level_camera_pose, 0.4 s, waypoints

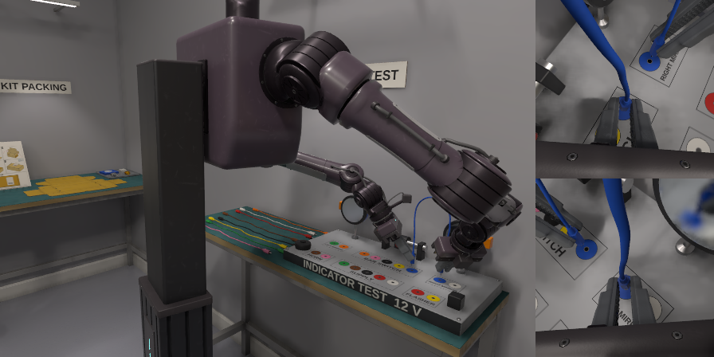R 482 436 941, -2 79 62, 100 2 2, 12. L 416 435 1014, 57 79 -24, -37 -2 -93, 12. Base. Camera 1316, 0 21 98, 100 -1 0
R620609485498579562600502502012 L604609503557579476463498407012 B500500500

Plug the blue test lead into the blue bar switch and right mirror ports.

R620610485498579562600502502000 L604610503557579476463499407000
